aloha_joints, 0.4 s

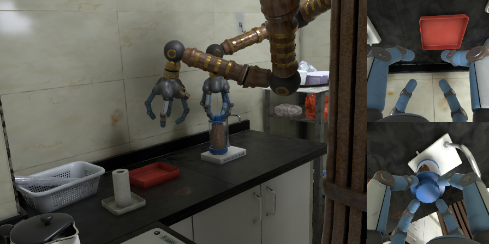R joints 23 78 -108 89 77 -72 -128, 672 -19 219, 0 0 -100, -95 -31 0, 61, tips 0 -40 178, 40 1 179, -1 40 179, -41 0 178. L joints -64 40 91 120 -31 -97 -85, 632 278 258, 32 2 -95, -72 66 -23, 81, tips 0 50 178, 50 0 178, 0 -50 178, -50 0 178. Torso joints 562. Camera -609 978 551, 83 -52 -22, -54 -84 -6
[-1.110, 0.697, 1.586, 2.086, -0.535, -1.697, -1.478, 0.41, 0.000, 0.050, 0.178, 0.050, 0.000, 0.178, 0.000, -0.050, 0.178, -0.050, 0.000, 0.178, 0.397, 1.360, -1.890, 1.555, 1.350, -1.252, -2.234, 0.31, 0.000, -0.040, 0.178, 0.040, 0.001, 0.179, -0.001, 0.040, 0.179, -0.041, 0.000, 0.178, 0.562]

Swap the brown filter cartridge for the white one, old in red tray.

[-1.111, 0.696, 1.587, 2.085, -0.534, -1.695, -1.478, 0.42, 0.000, 0.050, 0.178, 0.051, 0.000, 0.179, 0.000, -0.051, 0.179, -0.051, 0.000, 0.179, 0.412, 1.293, -1.821, 1.550, 1.281, -1.327, -1.463, 0.31, 0.000, -0.040, 0.178, 0.040, 0.001, 0.179, 0.000, 0.040, 0.179, -0.041, 0.000, 0.179, 0.563]
